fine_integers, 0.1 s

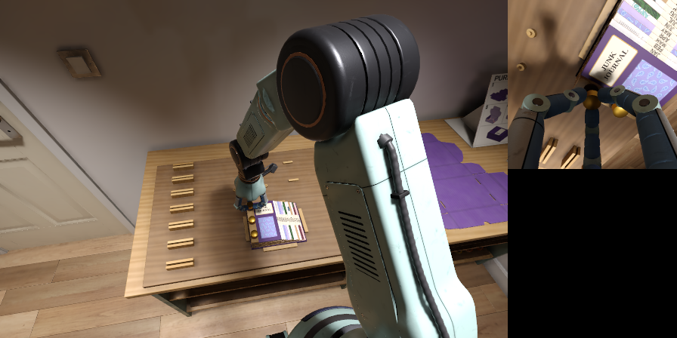R 426 153 97, -1 0 -100, -100 -1 1, 17, tips 0 -16 146, 13 8 146, -15 8 146. Base. Head -9 52. Camera 43 199 765, 61 -9 -78, -15 -99 0
42648,15254,9736,22301,-22036,-42,1675,0,-1602,14609,1340,788,14574,-1539,847,14596,0,0,0,-1489,9002

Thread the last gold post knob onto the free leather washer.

42768,15336,9416,22294,-22039,-46,172,0,-716,14219,268,201,13993,-418,87,13995,10,-4,-2,-1492,9002
